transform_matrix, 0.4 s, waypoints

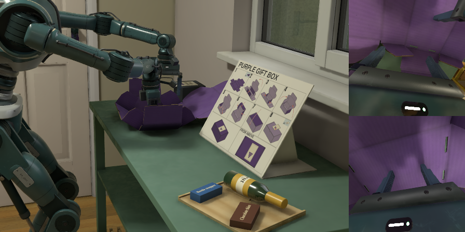R 492 -19 15, 6 0 -100, 0 -100 0, 70. L 564 131 79, -6 -12 -99, -100 -2 6, 110. Base. Camera 165 -1870 581, 21 94 -28, 98 -21 2
right matrix: 0.998 -0.001 0.062 0.492 0.000 -1.000 -0.003 -0.019 0.062 0.003 -0.998 0.015; gripper: 0.070
left matrix: 0.023 -0.998 -0.060 0.564 -0.993 -0.016 -0.116 0.131 0.115 0.062 -0.991 0.079; gripper: 0.110
base: 0.000 0.000 0.000

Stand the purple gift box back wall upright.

right matrix: 0.998 -0.001 0.059 0.491 0.000 -1.000 -0.017 -0.020 0.059 0.017 -0.998 0.001; gripper: 0.071
left matrix: 0.029 -0.990 -0.140 0.526 -0.993 -0.012 -0.120 0.131 0.117 0.142 -0.983 0.096
